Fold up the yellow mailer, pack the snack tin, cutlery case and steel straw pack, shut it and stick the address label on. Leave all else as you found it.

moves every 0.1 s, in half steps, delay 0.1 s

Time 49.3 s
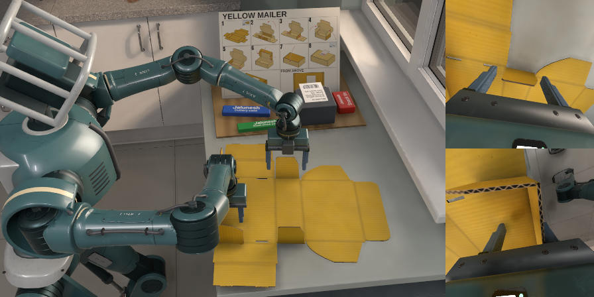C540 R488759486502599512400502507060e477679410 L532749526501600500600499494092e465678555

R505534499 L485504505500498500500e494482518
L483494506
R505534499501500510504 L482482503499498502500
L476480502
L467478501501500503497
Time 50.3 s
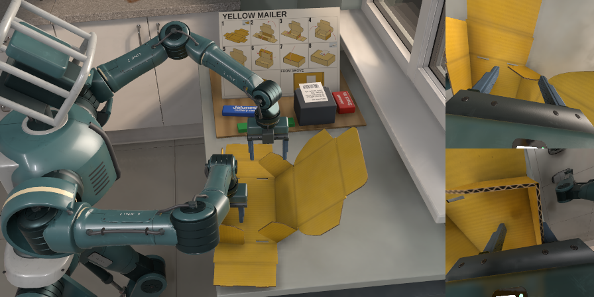C540 R488759486502599512400501506060e477679410 L518739527504600499600496496079e457665568

L448522502483502509496e475502543
L451530501483500509500
L455536501485500510500
L471536502490500508500
L488534500
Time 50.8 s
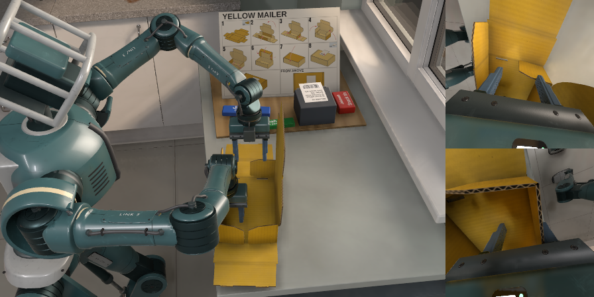C540 R488759486502599512400501506060e477680410 L506741527502599486600497496070e450664579

L493532491
L493530480502502508497
L493530473501502510500
R504526498500500507510 L490530473
R502488489500500507506e497488489 L490530482
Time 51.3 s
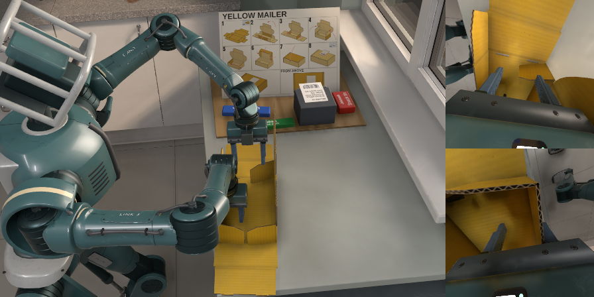C540 R488759486502599512400501506060e477680410 L506741523505599485600494497068e450664579

R505440480500496507500
R505400473504472500500
R503392460508444491500 L488528497
R509424433509426485500
R517458405508418482460
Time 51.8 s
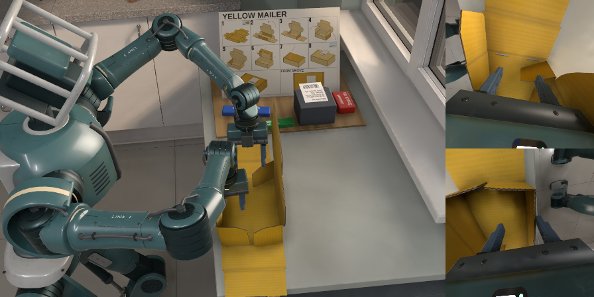C540 R488740479502599515402506480066e473671400 L505742522505599485600495497068e451664578

R519486390508416482460
R518502387507414481460
R517514389507414481460e431530396
R514518390508416479461
R511522388508416482500
